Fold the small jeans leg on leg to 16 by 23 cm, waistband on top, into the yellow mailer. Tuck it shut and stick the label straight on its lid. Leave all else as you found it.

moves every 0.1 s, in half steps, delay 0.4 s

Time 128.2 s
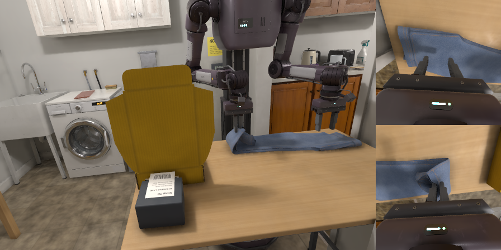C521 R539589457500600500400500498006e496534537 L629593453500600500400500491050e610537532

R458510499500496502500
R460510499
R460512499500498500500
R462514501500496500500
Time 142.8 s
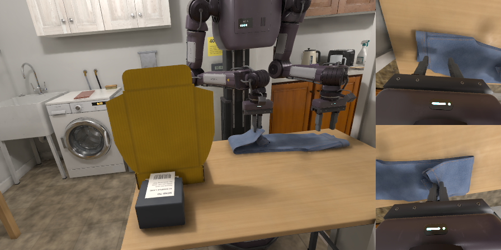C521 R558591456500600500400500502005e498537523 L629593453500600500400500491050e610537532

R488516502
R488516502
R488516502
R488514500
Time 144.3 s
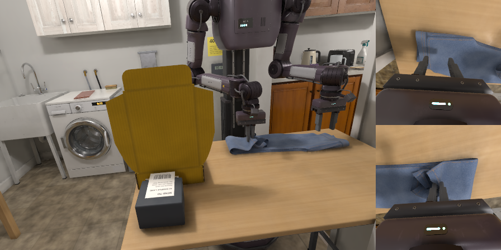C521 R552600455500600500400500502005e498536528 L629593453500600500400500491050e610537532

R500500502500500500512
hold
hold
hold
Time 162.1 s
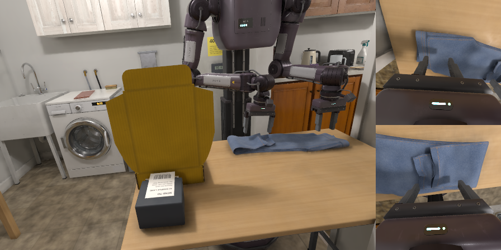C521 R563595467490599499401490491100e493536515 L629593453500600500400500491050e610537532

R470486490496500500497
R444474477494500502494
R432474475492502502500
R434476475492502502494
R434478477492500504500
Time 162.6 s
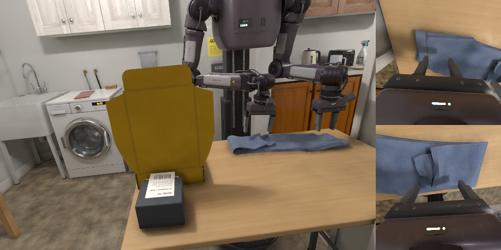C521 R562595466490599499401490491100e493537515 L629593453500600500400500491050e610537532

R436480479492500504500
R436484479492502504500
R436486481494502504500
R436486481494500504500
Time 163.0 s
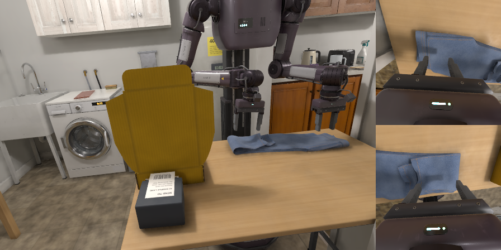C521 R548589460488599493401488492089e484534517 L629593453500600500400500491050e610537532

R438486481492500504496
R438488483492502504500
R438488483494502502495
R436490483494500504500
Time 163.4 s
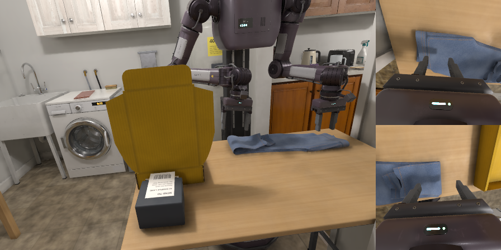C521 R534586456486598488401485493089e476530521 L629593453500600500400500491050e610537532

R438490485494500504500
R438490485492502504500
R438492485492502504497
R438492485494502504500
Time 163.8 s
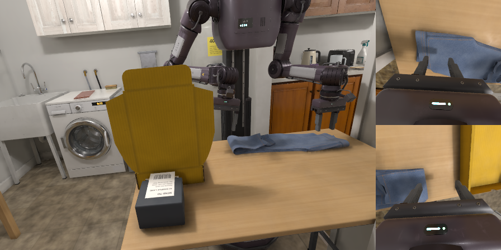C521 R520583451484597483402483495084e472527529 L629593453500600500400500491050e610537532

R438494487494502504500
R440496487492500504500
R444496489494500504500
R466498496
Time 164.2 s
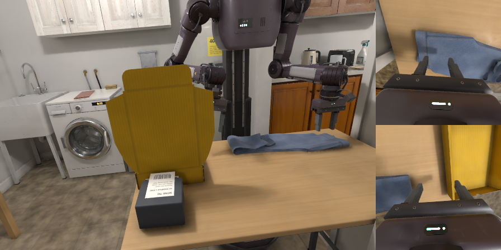C521 R506581447481596478402480497081e473525537 L629593453500600500400500491050e610537532

R488498500498502502500
hold
hold
hold
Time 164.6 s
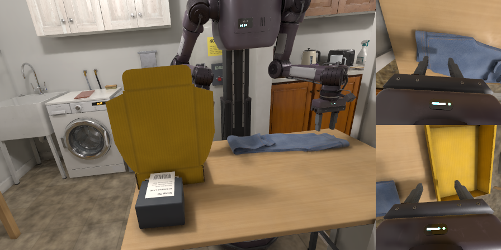C521 R494581445479594475402478498081e480526545 L629593453500600500400500491050e610537532

hold
hold
R502498504
hold
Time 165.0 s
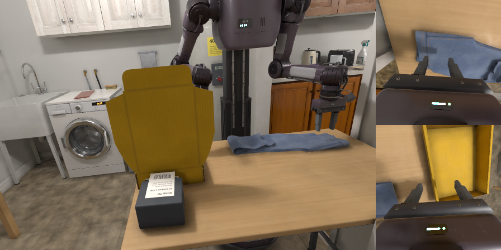C521 R493581445478594474403477499081e480526545 L629593453500600500400500491050e610537532

R502500502
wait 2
R500498502
L504502500500500502500
L510506498502500504500e498500500
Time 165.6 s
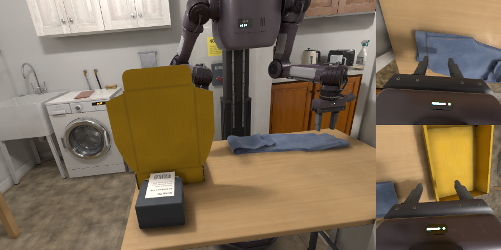C521 R493581445478594474403477499081e480525545 L629593453500600500400500491050e610537532

L516510498502500506500e498500504
L520514498500500508500e498498504
L528516498498500508500e498498504
L532518500498500506500e500498506
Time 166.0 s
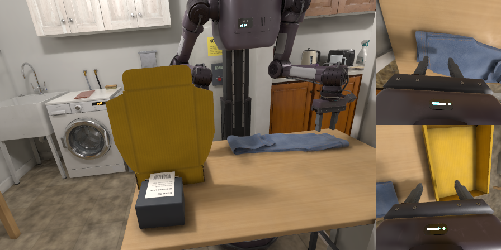C521 R493581445478594474403477499081e480525545 L629593452499600500400499491050e610537532

L532516502498500504500e500500506
L530512504498498502500e500500504
L522508504e500500504
Le500498502
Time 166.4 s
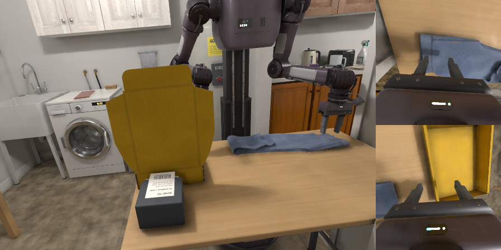C521 R493581445478594474403477499081e480525545 L634596452493600500401493491050e609537532

L502500502
hold
hold
L502504502500500502505
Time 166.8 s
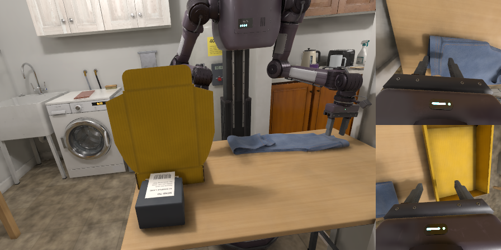C521 R493581445478594474403477499081e480526545 L640599452491600500401491490050e609537533

L502510502498502502511
L500514500
L502514500500500500516
L502512500
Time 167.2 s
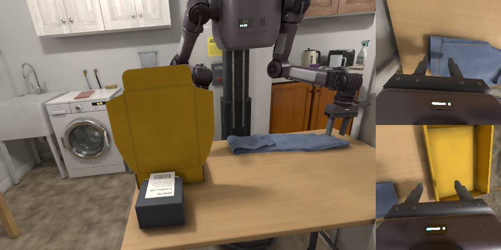C521 R493581445478594474403477499081e480526545 L640599452492600499401492490050e609537534

L500512500
L500514502
L502512504
L502512502
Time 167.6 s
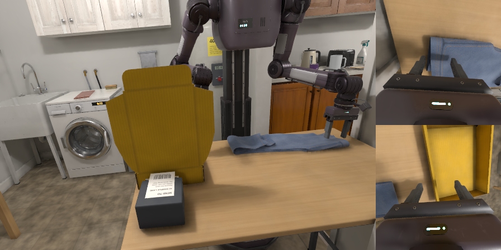C521 R493581445478594474403477499081e480526545 L640602452491600499401491491066e610537533

L500512502
hold
hold
L500500502
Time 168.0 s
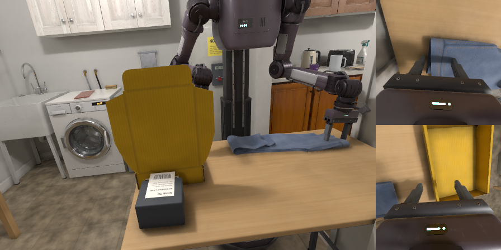C521 R493581445478594474403477499081e480526545 L640605452491600499401491491066e612537534

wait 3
L500500502
L500504502
L500506502
L500508500
L500508500
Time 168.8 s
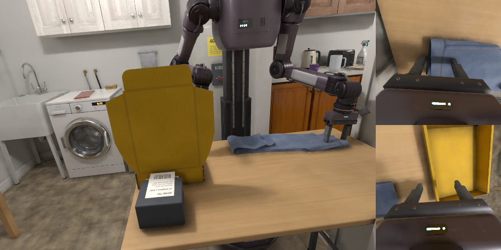C521 R493581445478594474403477499081e480526545 L640607452491600499401491491066e613538534

hold
hold
hold
hold
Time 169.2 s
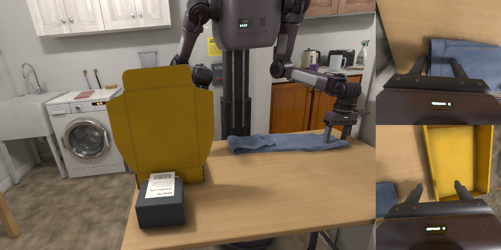C521 R493581445478594474403477499081e480526545 L640607452491600499401491490066e613538534

hold
L500506502
hold
hold
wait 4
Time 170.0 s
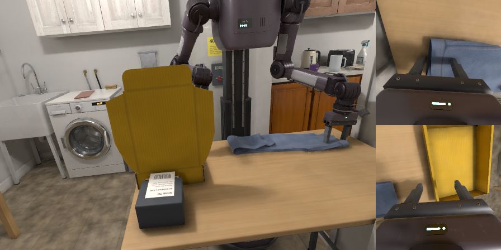C521 R493581445478594474403477499081e480526545 L640608452492600499401492490066e614538534

hold
L498506502500502500497
L496508502
L496506500500502500493
L494506500
L494506502500500502493
L492506502
L494506502500500502497
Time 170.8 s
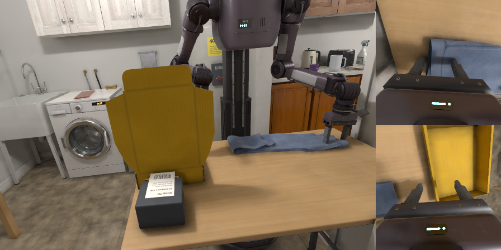C521 R493581445478594474403477499081e480526545 L640608452493600499401493491061e615538535

L492506502
L492506502500500502495
L492506502
L494506502500500504496
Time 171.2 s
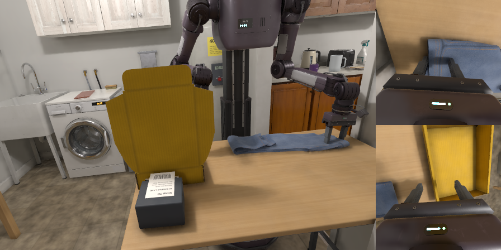C521 R493581445478594474403477499081e480526545 L639608452492600499401492491051e615538535

L492504502
L492506502500500502495
L492506502
L492504504500500504496
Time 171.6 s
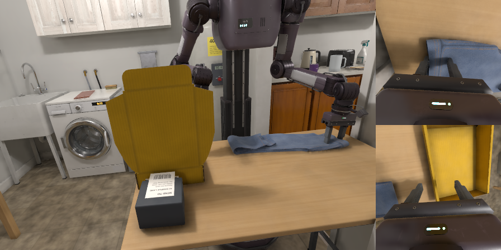C521 R493581445478594474403477499081e480526545 L638608452491600499401491491043e614538534

L492504504
L494506502500500504496
L492506502
L492504502500500504494
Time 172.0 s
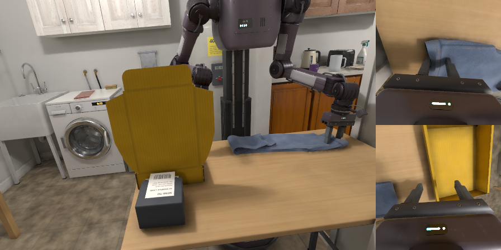C521 R493581445478594474403477499081e480526545 L637608451490599499401490491034e613538534

L492504502
L494504502500500504497
L492504502498500506500
L494506502498500506495
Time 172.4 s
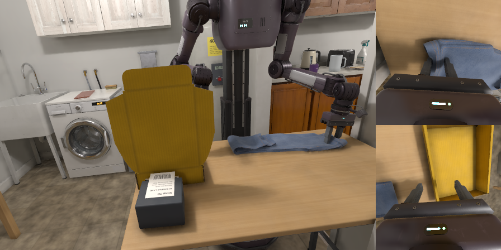C521 R493581445478594474403477499081e480526545 L636608451488599499401487491026e611537533

L494506502500502506500
Le506500490
L500500502500500498500e504500504
hold
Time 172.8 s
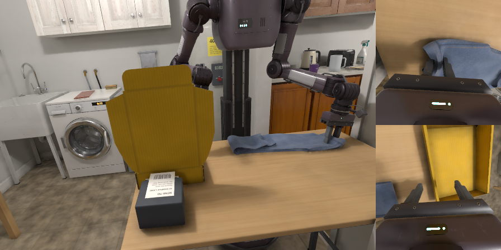C521 R493581445478594474403477499081e480526545 L635608451484599498402484491018e608537532

L500500502
hold
hold
L500502502500500500491
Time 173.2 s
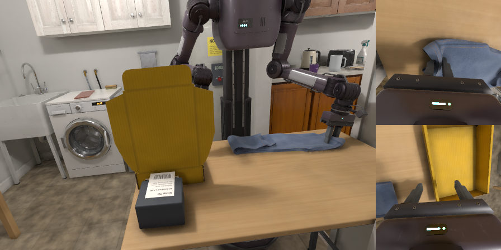C521 R493581445478594474403477499081e480526545 L635607451483599498402483491018e608537531

L500502502500500500491
L500504502500500500491
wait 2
L500504502500500500494
L500504502500500500495
L500504502500500500495
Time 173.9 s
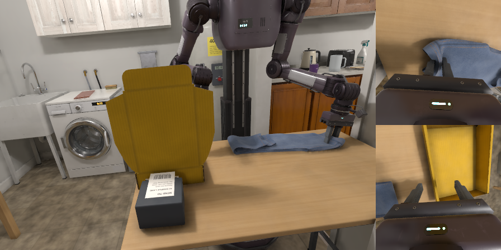C521 R493581445478594474403477499081e480526545 L635608451484599498402484491018e607537531

L500504502500498500495
hold
hold
hold
hold
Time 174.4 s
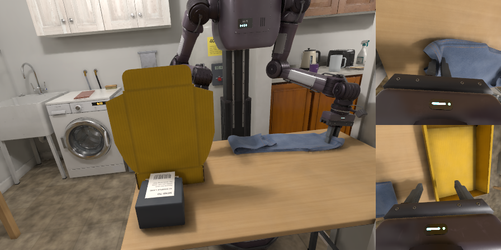C521 R493581445478594474403477499081e480526545 L635607451484599498402483491011e607537531

hold
L500504504
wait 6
Le512502494
Le522504492
Le524504490
Le526504490
Le528504488
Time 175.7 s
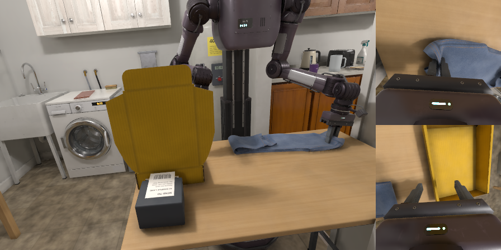C521 R493581445478594474403477499081e480526545 L635607451484599497402484491009e607537531

Le534502490
Le538502491
Le544502493
Le548500495
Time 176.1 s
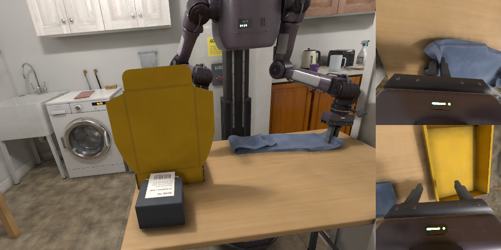C521 R493581445478594474403477499081e480526545 L635607451484599497402484491009e612538530

Le556498497
Le562496499
Le566492501
Le572486501
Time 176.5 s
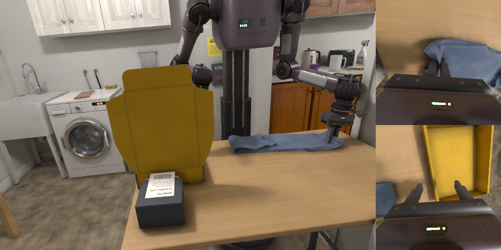C521 R493581445478594474403477499081e480526545 L635607451484599497402484491009e619538528

Le574484501
Le574480497
Le572476493
Le572470491
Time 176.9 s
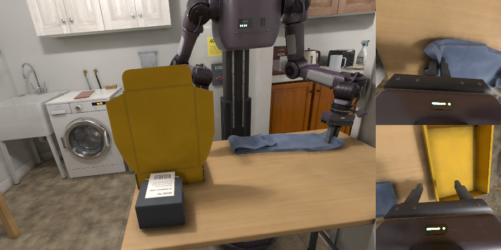C521 R493581445478594474403477499081e480526545 L635607451484599497402484491009e632537528

Le570468487
Le566464483
Le562462479
Le558460477
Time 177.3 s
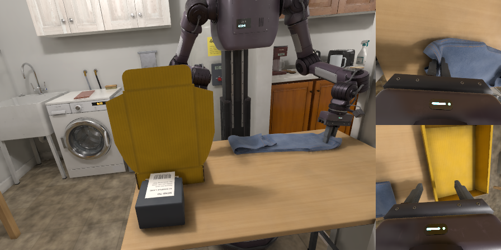C521 R492581445479594474402478499081e479526545 L633607452484599498402484491009e647533528

L512504500500500500500e554460475
Le548460473
R500498502 L512502498e542460471
R492498496 L508490496502498494500e530468470
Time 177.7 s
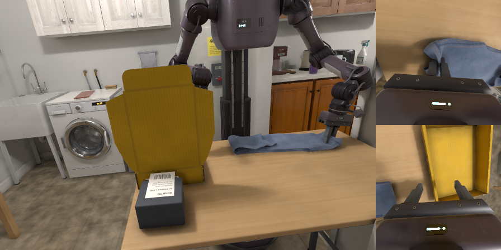C521 R493581445479594474403478499081e479525545 L633607451483599498402483491009e661526525

R476498492498500500500 L504472496504498490500e514482474
R468498492496500500500 L494456494502500488500
R464496493 L486442496500500488500e504490474
R462496495496500500500 L472434502502502486500e507484458
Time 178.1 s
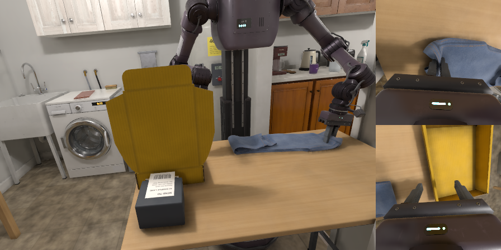C521 R492581445479594474403478499081e480526545 L633607452483599498402483491009e672518520

R460496497 L464430503502502486500e507476442
R462498499496498500500 L456436501500502488500e511456422
R468498498 L456444501502502488500e513434406
R472498496498500500500 L458450501502502488500e503424396
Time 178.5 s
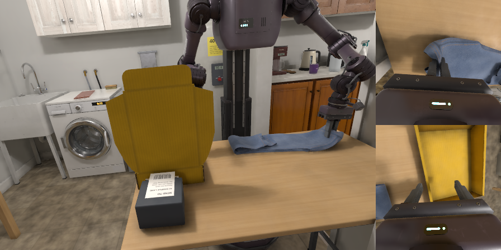C521 R487580443479594473403478499081e490528548 L632599451491600499401491491008e674514514

R472498496498500500500 L450454501502502490500e485422394
R470498498496500500500 L444456503502502490500e467424394
R466496495 L436454497502504488500e446426389
R510502496502500500500 L504508506504500500500 B500500501
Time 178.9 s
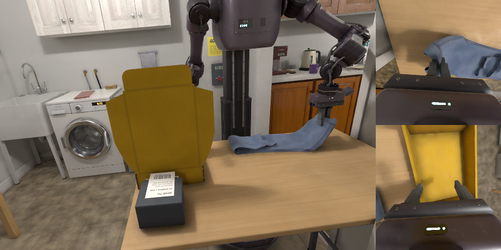C521 R479580442479593470403478499081e502530549 L623585451501600500400501492008e677505499

hold
B500500501
L502500506
hold
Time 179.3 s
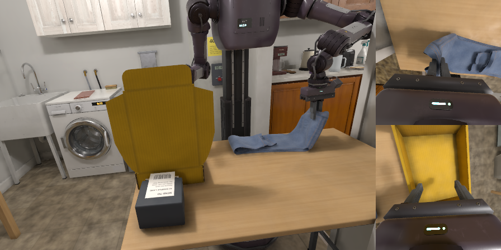C521 R472579442480593468402478499081e510532545 L617579452505600500400505493008e675495486

L502500504
hold
hold
hold
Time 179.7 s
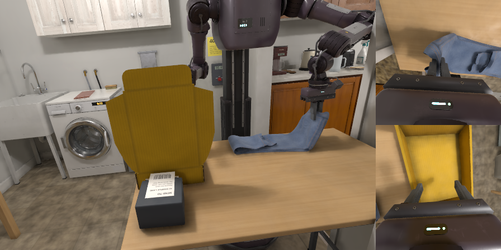C521 R475580441480593469402478499081e507531547 L617579452505600501400505493008e675495486

hold
B500496500
B500485499
B499472499
B498460500
B498451500
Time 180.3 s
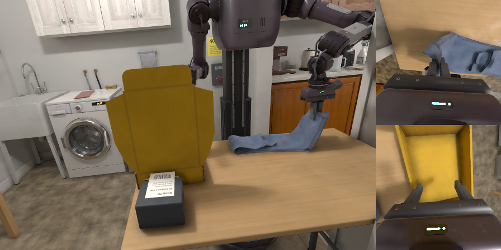C521 R475580441480593469402478499081e507531547 L617580452505600501400505493008e675495486

B498445499
L498498500500500498500 B498443499
B498445500
L506500504 B498451500
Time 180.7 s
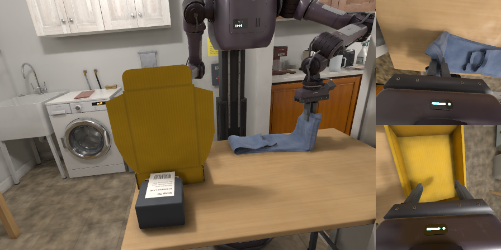C521 R466579441479593469403477499081e497531546 L608580452504600501400504493008e664496485

B498459500
B498468499
B499480500
hold
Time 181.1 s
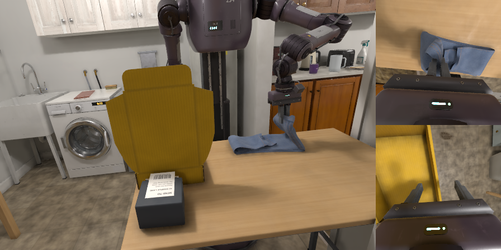C521 R439580439480593469402478499081e472531544 L581579449506600501400506493008e640495484

hold
hold
hold
hold
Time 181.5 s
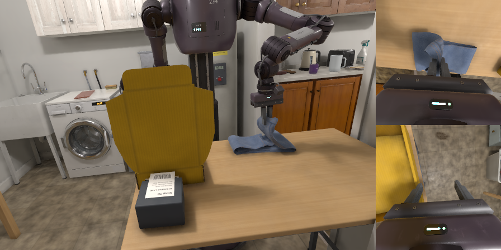C521 R424580439480593469402478499081e457531544 L566580449506600501400506493008e625495483

hold
hold
hold
hold
